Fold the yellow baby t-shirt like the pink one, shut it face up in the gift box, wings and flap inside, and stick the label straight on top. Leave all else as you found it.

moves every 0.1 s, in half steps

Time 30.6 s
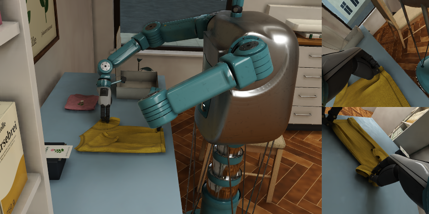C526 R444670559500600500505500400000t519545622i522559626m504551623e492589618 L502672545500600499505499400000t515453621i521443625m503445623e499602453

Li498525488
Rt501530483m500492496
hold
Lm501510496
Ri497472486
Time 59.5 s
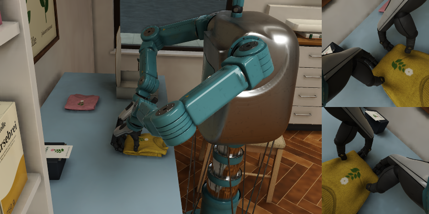C526 R474673532518597486404514476041t515519624i521575625m504575625e490592612 L473673507518598513595486473041t515481624i521425625m504426625e509599428

R504506500500500498500t501521496i499487498m500494499 L506506500500500498500t502478495i500515497m500506499
R506504500500500494500t503532490i499480495m500489497 L508506498500500494500t503466489i499522494m500512497
R506504502500500494500t503534487i499478493m500487497 L506504498500500494500t503468487i499522493m500513497
R504502500500500494500t502522491m500489498 L504502498500500494500t502479492i499515495m500510498
R502502502t500510497i500490498m500494500 L502502500500500494500t502483493i500514496m500508499
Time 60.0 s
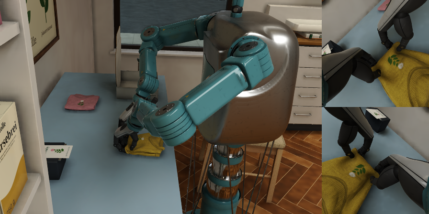C526 R475673532522597486405518476005t517543620i520562623m504563623e490593612 L475673507522597513595482473005t517459620i520440622m504438622e510599428

R502502500500500496500t500504499i500493499m500497500 L504502500500500494500t501485494i500513496
R504502500500500494500t499502500i500494499m500497500 Lt501483493i500515496m500507499
R504502500500500494500t499504499i500493498m500496499 L504504500500500496500t501485494i499513496
R504502500500500494500t500512496i500488497m500494499 L504504498498500494500t501482493i499516495m500508498
Rt501516494i500486496m500493498e496492498 L504504498498500494500
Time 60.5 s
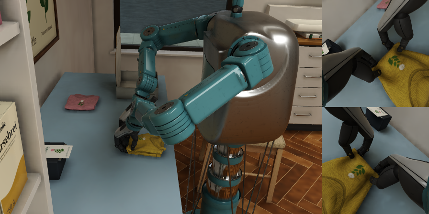C526 R476673532526596486406522476005t517541621i521561624m504562624e490592612 L475673507526596513594478473004t517460621i520440624m504441624e509599428

R502504500500500496500t502523489i499481493m501490497 L504506500500500494500t502475488i500520492m501510496
R502504500500500494500t502526487i499479491m501489496 L504506500500500494500t502474487i500521491m501510496
R502504500500500494500t502527486i499478491m501489496 L504504500500500494500t502472486i499522491m501511496e494492504
R504504500500500494500i498478490 L504504500
R504504500t501529485i494480491m500488495 L504506500500500496500t501471485m500511495
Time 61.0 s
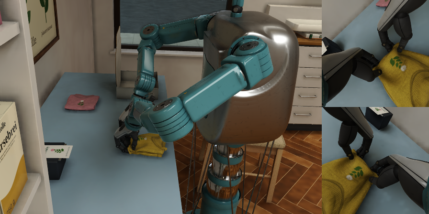C526 R476673532530594486407526476003t518540622i529556624m505560624e489590611 L476673507530595513593475473003t520461622i527443625m505442624e508597429

Rt502531484 Lt501469484i493521490m500512495
Ri493481491m500487495
Ri497479490 Li493522490
R502504502500500500500i500478490 L502504500
R502500502500500502500 L502502498498502502500t501469484
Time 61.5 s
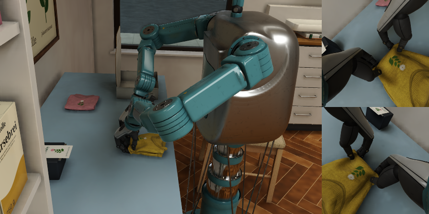C526 R477673532530594486407526476003t515541622i517558624m505559625e489591611 L476673507531594513593474473002t518460622i521441625m504444624e508597429

R504496502500500504500 L504498498498500504500i497524489m501512495
R504492502500500504500t505531484i503477490 L504492498500500506500i498525488
R504486500500500504500m500488495 L504486498500500506500t502468483i498525488
R504478500502500506500t504528486i503479491m500489495 L504480498500500504500m500512494
R504474500502500506500t503522490i502483493m499491496 L504474500500500504500t501473488i497521491m499510495
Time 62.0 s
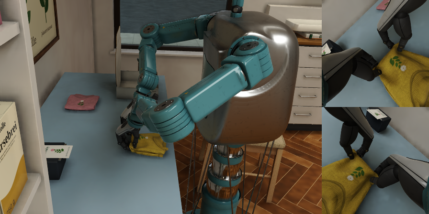C526 R478669532526596486406522475003t514540623i516558624m505558625e490590612 L477670507526596513594478473002t518460623i521441625m505444625e508597427

R504472500500500504500t502516494i504487496m499493498 L506472498500500504500t500480492i498517493m499508496
R504478500500500504500t502513496i504489497m500494498 L504478498500500504500t499486495i499513495m500506497
R502488502500500502500t502514495 L502488500
Ri500488496m501493497 Li500514495
R500500500t501515494
hold
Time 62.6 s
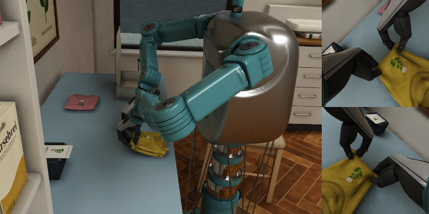C526 R478666532524596486405520476004t516539623i521558626m504558625e489588613 L478666507524596513594480473003t517461623i521442626m505444625e509595426

hold
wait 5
R500492500 L500492500
R502486500 L502484500
R502480502500500502500 L502480500500500502500
R502478502e496482502 L504478500
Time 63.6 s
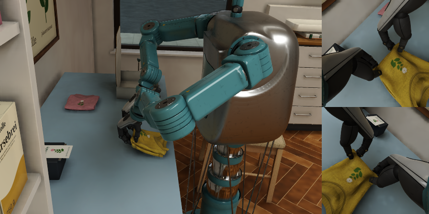C526 R479663532523596486405519475004t516539623i522558626m504558625e489587614 L478663507523596513594481473003t517461624i521442626m505444625e509594425

R502474500500500502500 L502474500500500502500
R504472500 L502472500500500502500
R504468502500500502500 L502470500
R502466502 L504468500500500502500e496478496
R502464500500500502500 L502464500
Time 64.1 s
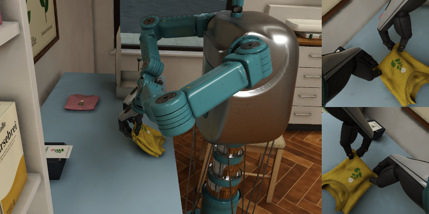C526 R479654532522597486405518475004t516539623i522558626m504558625e489582615 L479655507522597513595483473003t517461623i521442626m505444625e508590424

R500462500 L502462500500500502500
R502460502500500502500 L502458500
R500456502 L502456502500498502500
R500452502500498502500e498466506 L502452502500498502500
R500448502e498460506 L502448502500498502500
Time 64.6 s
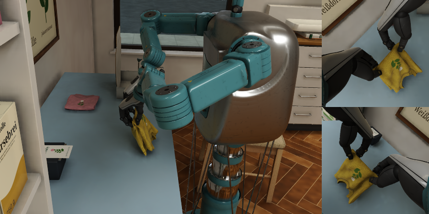C526 R479643532520597486405516475004t516539623i522558626m504558625e488575617 L479643508520597513595484473003t517461623i521442626m505444625e507585423

R500446504502498502500 L502446502500498502500
R500446504502498504500 L502446504500498502500
R498448504500496504500 L500448504500498502500
R498450506 L500450506500498502500
R496452510500494500500 L500454510500494502500e488470512
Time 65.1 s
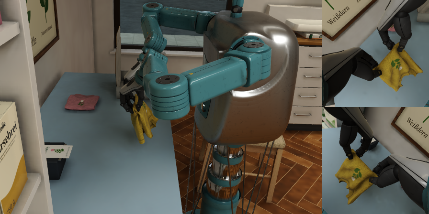C526 R479629534518598487405513473004t516540623i522558626m504558625e489567619 L479629509517597514596486476003t517461623i521442626m505444625e506578423

R494454514500492500500 L498454516500492502500
R489456524500490500500 L497456524500490500500
R485458530500490500500 L495458530498490500500
R483462534500488500500e525472539 L493462534498490500500
R483468536500490500500 L493468536500490500500
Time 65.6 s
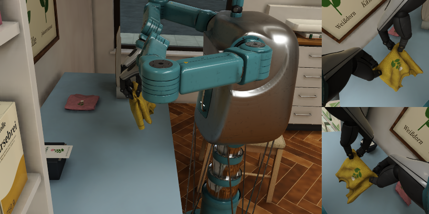C526 R476618541519598488408513464004t517539623i522558626m504558625e494560627 L478619516516598515598487485003t517461623i521442626m505444625e500572430

R483476536500490500500 L495476536502490500500
R483484534500490500500 L495484536500490500500
R483490534500490500500 L495490536500490500500
R485492532500490500500 L495492534500490500500
R487494532500490500500 L495494532500490500500
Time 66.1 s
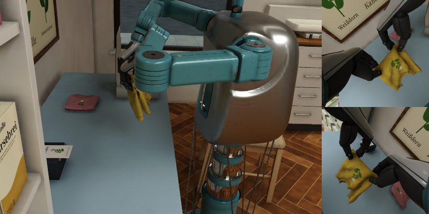C526 R472615550520598490412513455004t517539623i522558626m504558625e500558636 L477615525514598516599486494003t517461623i521442626m505444625e495570441

R487496532500492500500 L495496532500490500500
R487496532500492500500 L495498532500490500500e487490538
R487498530500492500500 L497498532500492500500
R489498528500492500500 L497498530500492502500
R491498526500492500500 L497498526500494502500
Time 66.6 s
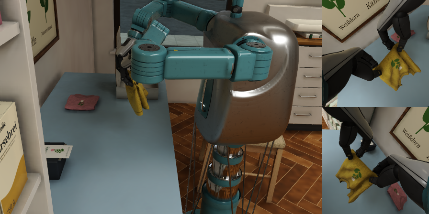C526 R469614557520598491415513449004t517539623i522558626m504558625e506560642 L476614534513598517599487502003t517461623i521442626m505444625e492568451

R491498524500494500500 L497498524500494500500
R492500520500496500500 L497500522500494500500
R494500512 L498500514
R498500504500498500500
R500500500
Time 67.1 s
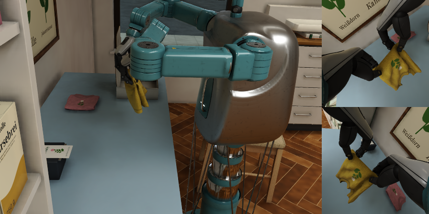C526 R468614561520598492417513446003t517539623i522558626m504558625e508561645 L475614537512598518599487505003t517461623i521442626m505444625e491568457

hold
hold
hold
hold
hold
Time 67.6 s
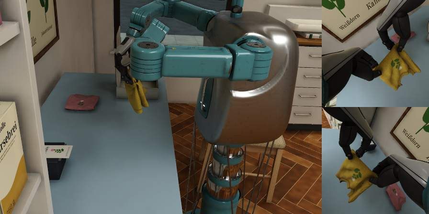C526 R468614561520598492417513446003t517539623i522558626m504558625e508561645 L475614537512598518599487505003t517461623i521442626m505444625e491568457

hold
hold
hold
hold
hold
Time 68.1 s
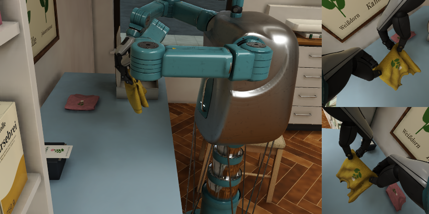C526 R468614561520598492417513446003t517539623i522558626m504558625e508561645 L475614537512598518599487505003t517461623i521442626m505444625e491568457

B500495498
B501486494
B502476489
B502466484
B503456480
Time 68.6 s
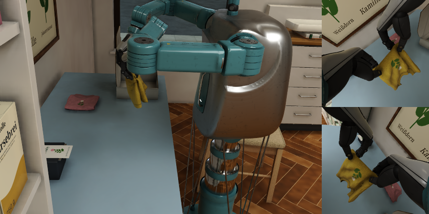C526 R468614577520598491415513449004t517539623i522558626m504558625e510561656 L474614553513598517599487501003t517461623i521442626m505444625e487568469

B503448477
B504442474
B504438472
B504435470
B503435470
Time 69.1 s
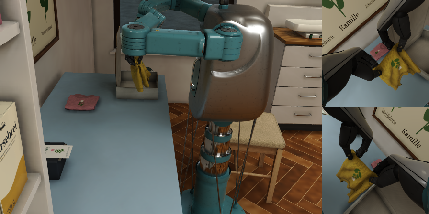C526 R470614621519598489410513459004t517539623i522558626m504558625e521561694 L474614597515598516599487490003t517461623i521442626m505444625e478568510

B503436471
B503439472
B503444474
B503450477
B503458481
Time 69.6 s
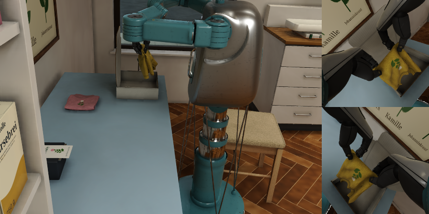C526 R477614663518598487406513468004t517539623i522558626m504558625e535561731 L479614638516598514597487481003t517461623i521442626m505444625e474568553

B502467485
B502478489
B501489494
hold
hold
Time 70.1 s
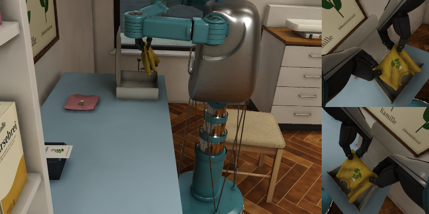C526 R479614673518598487405513470004t517539623i522558626m504558625e541561743 L480614649516598514597487478003t517461623i521442626m505444625e474568567

hold
hold
hold
hold
hold
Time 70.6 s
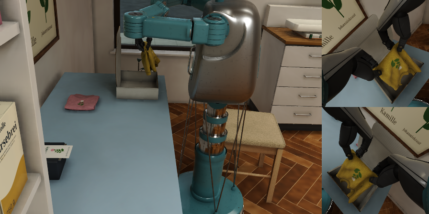C526 R479614673518598487405513470004t517539623i522558626m504558625e541561743 L480614648516598514597487478003t517461623i521442626m505444625e474568567

hold
hold
hold
hold
hold
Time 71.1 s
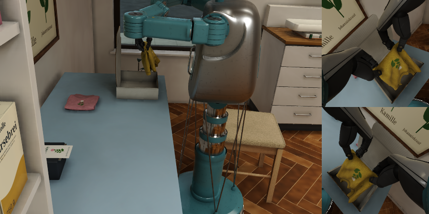C526 R479614673518598487405513470004t517539623i522558626m504558625e541561743 L480614648516598514597487478003t517461623i521442626m505444625e474568567

hold
hold
R494500500 L494500500
R488502500 L488502500
R482504500500500502500 L482504500500500502500
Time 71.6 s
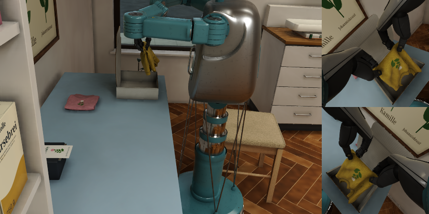C526 R478614673518598487405513470004t517539623i522558626m504558625e540561743 L479614648516598514597487478003t517461623i521442626m505444625e474568566

R480504500 L480504500
R480506500500500502500 L480506500500498502500
R482510500500498502500 L482510500
R484512500500498504500 L484514500502500502500
R486516500 L486516500502500504500
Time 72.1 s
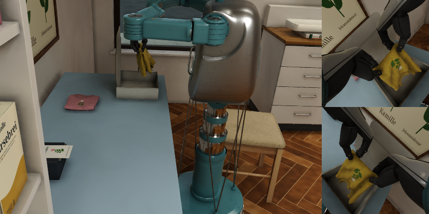C526 R473617673515598487405511469004t517539623i522558626m504558625e537562741 L474617649514598514597489478003t517461623i521442626m505444625e473569565

R490520500500500504500 L490520500
R494526500 L494526500500500502500
R496536502 L496536500500500504500
R496548500500500502500 L498546500
R498554500500500504500 L498556500500500504500
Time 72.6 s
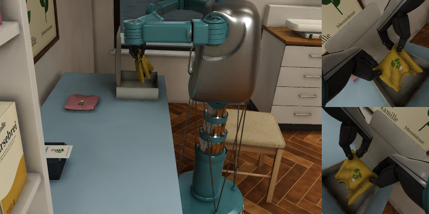C526 R471626673513598487405509469004t517540623i522558626m504558625e536566741 L473626649512598514597491479003t517461623i521442626m505444625e474574565

R498556500500500504500 L498558500e502522502
R498554502500500504500 L498554500500500502500e504522506
R498548502500500504500 L498546500500500504500t500483494i500515495m500507497
R496542500500500504500 L496542498t500485494i500513495m500506497
R494538500e494514496 L494536500500500504500
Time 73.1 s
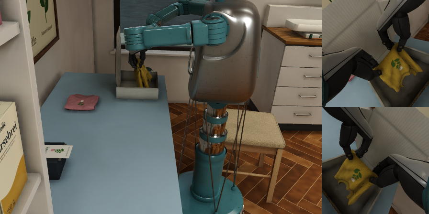C526 R470639673510599487405506469003t517540623i522558626m504558625e536573741 L472639649509599514597494479003t518461624i522442626m504443625e474581565

R492532500500500504500e492510494 L492532500
R492528498 L492528500500500504500
R494524500 L492524498
R494520500500500502500 L494520498500500502500
L496512500
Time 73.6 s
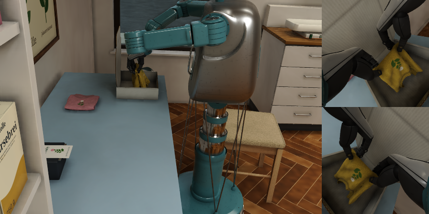C526 R469646673508599487405504469003t517540623i522558626m504558625e534576739 L470646648507599514598496479003t518461623i522442626m504443625e475585565

hold
hold
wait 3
R494502500500500502500 L494500500500500502500
R488502500 L488500500
R484504500500500504500 L484504498500500504500
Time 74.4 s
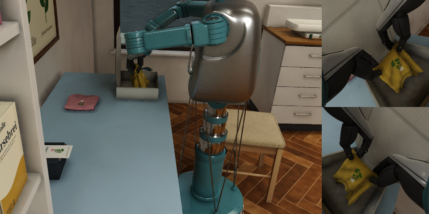C526 R467646673507599487405503469003t517540623i522558626m504558625e533576739 L468646648506599514598497479003t518461623i522442626m504443625e475585566

R482506500 L484506498
R484508500500502504500 L484510498500500504500
R482510500500502504500 L482510500500500504500
R482514500500500506500 L480514500500500506500
R482516498500500508500 L480516500500500508500
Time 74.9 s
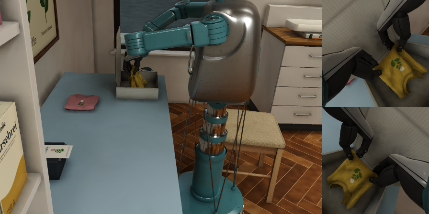C526 R462648673503599487405499469003t517540623i522558626m504558626e531578737 L464649648502599514598501479003t518461623i522442626m504443625e476586565

R482522500500500510500 L482522498500500510500e500502504
R482526500500500512500 L484526498500500512500e502508506
R484532500500500512500 L484530500500500512500
R486536498498500512500 L486536500500500512500
R490538500500500510500 L490538500500500510500
